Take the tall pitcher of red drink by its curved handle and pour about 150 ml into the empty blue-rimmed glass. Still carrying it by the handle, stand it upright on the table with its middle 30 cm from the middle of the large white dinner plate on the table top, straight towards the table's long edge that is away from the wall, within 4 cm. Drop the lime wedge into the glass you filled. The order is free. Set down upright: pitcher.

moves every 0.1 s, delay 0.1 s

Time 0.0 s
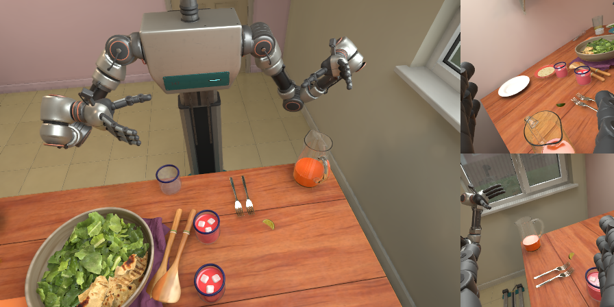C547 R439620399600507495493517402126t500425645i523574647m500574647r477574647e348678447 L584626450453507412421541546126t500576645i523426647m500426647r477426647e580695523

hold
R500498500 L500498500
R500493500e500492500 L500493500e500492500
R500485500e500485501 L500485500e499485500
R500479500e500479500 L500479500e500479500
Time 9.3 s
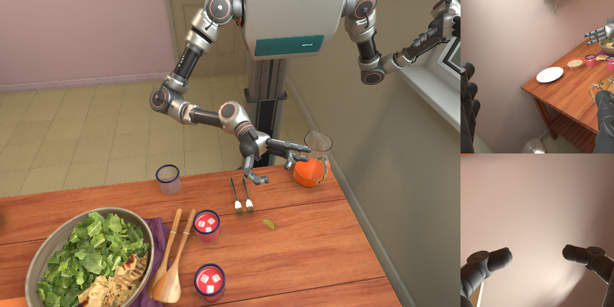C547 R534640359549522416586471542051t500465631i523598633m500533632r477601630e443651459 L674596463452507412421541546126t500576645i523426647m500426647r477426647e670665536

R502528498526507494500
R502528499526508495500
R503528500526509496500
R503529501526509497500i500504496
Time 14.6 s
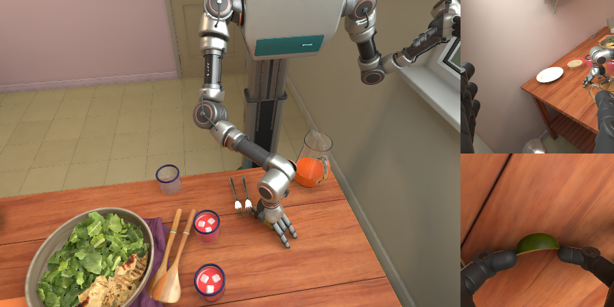C547 R537720367504600496575494434040t500470629i523593637m500528631r477595636e486652438 L674596463452507412421541546126t500576645i523426647m500426647r477426647e670665536

hold
Ri500496502r500496502
Ri500496502r500495503
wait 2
R500497501500499501500
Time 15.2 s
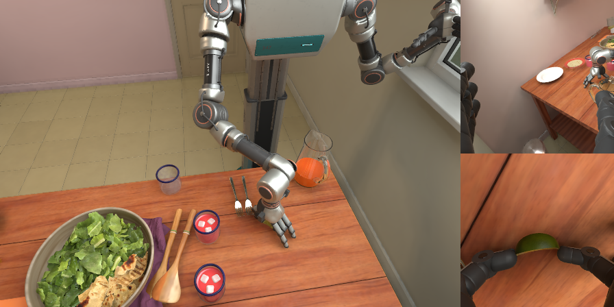C547 R537720367505600496575494434040t500470629i523589639m500528631r477590639e485652438 L674596463452507412421541546126t500576645i523426647m500426647r477426647e670665536

R499490501
R496481501501499500500
R493472503
R490465505e480493498
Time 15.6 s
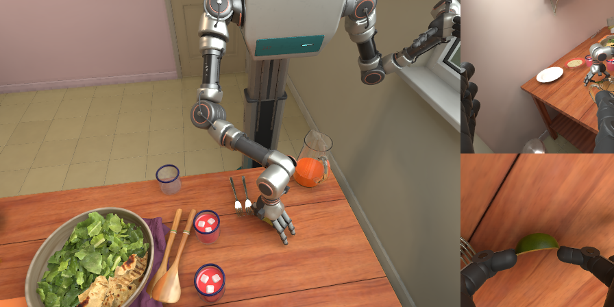C547 R535712367504600497576495435040t500470629i523587640m500528631r477587640e481651438 L674596463452507412421541546126t500576645i523426647m500426647r477426647e670665536

R488461506
R485460506
R482461507500501500500
R476466510500503500500
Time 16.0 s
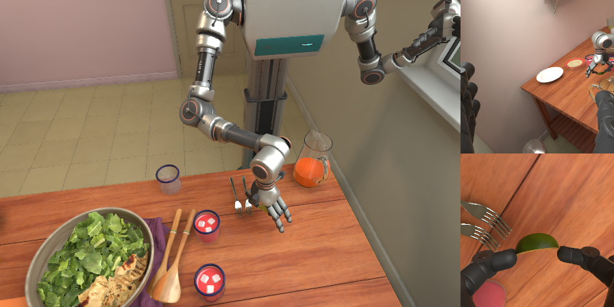C547 R529695370504600496575494434040t500470629i523587640m500528631r477587640e472648438 L674596463452507412421541546126t500576645i523426647m500426647r477426647e670665536

R468473514501505500500
R461484517501508500500
R457494519501510500500e459496517
R456499520501510500500e454491518
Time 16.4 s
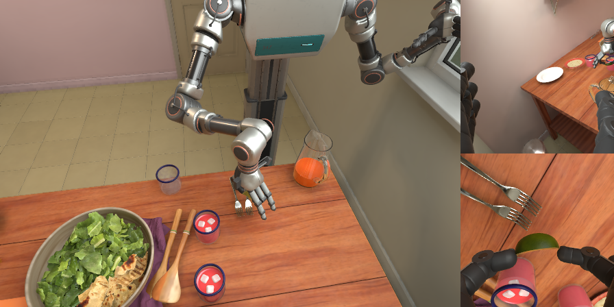C547 R513687378504600495568494427040t500470629i523587640m500528631r477587641e456648444 L674596463452507412421541546126t500576645i523426647m500426647r477426647e670665536

R455500520501510500500e458492522
R455501520501510500500e463494525
R456501520501510500500
R456500519500511500500
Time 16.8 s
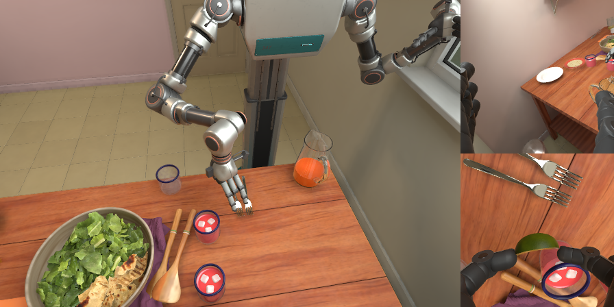C547 R493687387504600495555494417040t500470629i523587640m500528631r477587641e438644455 L674596463452507412421541546126t500576645i523426647m500426647r477426647e670665536

R456500519500511500500
R456501520501510501500
R456501520501510501500
R456500520500510500500
